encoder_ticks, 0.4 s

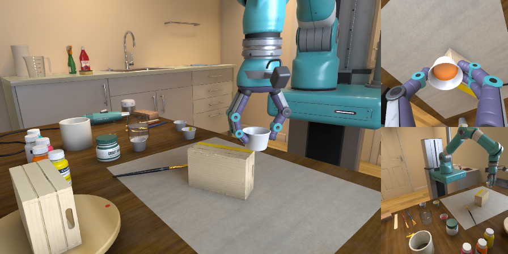R joints -6 47 79 -18 63 32, 527 48 862, 0 -1 -100, 74 -67 1, 37, tips 0 -26 122, 10 25 123, -10 26 123. Torso joints 527. Camera 911 235 994, -72 -64 -27, -65 76 -3
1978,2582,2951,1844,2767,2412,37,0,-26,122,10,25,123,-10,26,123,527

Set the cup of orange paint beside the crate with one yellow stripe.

1927,2703,2873,1866,2711,2566,22,0,-21,121,10,21,122,-10,21,123,527
